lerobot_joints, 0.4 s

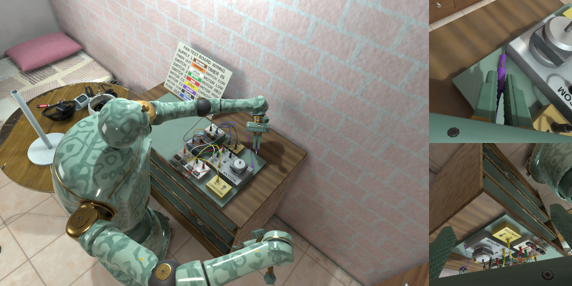R joints 119 28 -100 57 -93 118 54, 595 -181 1061, -18 34 -92, -89 -46 1, 110. L joints 74 44 -41 43 144 -117 130, 612 363 909, 9 -75 -66, -99 -11 0, 9. Torso joints 254. Base. Camera 455 -513 1948, -4 64 -77, 99 15 7
{"right_j1.pos": 118.8, "right_j2.pos": 28.1, "right_j3.pos": -100.3, "right_j4.pos": 57.1, "right_j5.pos": -92.8, "right_j6.pos": 118.2, "right_j7.pos": 53.7, "right_grip.pos": 100, "left_j1.pos": 74.1, "left_j2.pos": 43.7, "left_j3.pos": -41.1, "left_j4.pos": 43.3, "left_j5.pos": 144.1, "left_j6.pos": -117.3, "left_j7.pos": 130.0, "left_grip.pos": 8, "t1.pos": 253.7, "forward.pos": 0.0, "left.pos": 0.0, "turn_left.pos": 0.0}

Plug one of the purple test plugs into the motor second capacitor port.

{"right_j1.pos": 118.8, "right_j2.pos": 28.1, "right_j3.pos": -100.3, "right_j4.pos": 57.0, "right_j5.pos": -92.9, "right_j6.pos": 118.2, "right_j7.pos": 53.7, "right_grip.pos": 100, "left_j1.pos": 87.8, "left_j2.pos": 42.6, "left_j3.pos": -52.0, "left_j4.pos": 49.0, "left_j5.pos": 154.9, "left_j6.pos": -142.7, "left_j7.pos": 141.1, "left_grip.pos": 0, "t1.pos": 253.6, "forward.pos": 0.0, "left.pos": 0.0, "turn_left.pos": 0.0}
